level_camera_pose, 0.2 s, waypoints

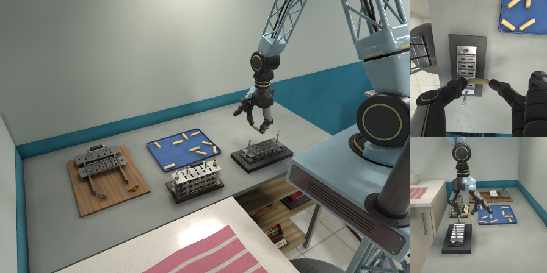R 227 621 1020, 0 100 1, -50 0 87, 46, tips 0 -36 176, 30 115 165, 0 33 178, -30 118 162. Base. Camera 1590, 1 56 83, 100 -1 0
R557655505500600501450500587046t500500500i500500500m500500500r500500500 B500500500

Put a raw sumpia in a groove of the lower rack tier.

R569656504500600500449500586043t500502500i500505495m500498500
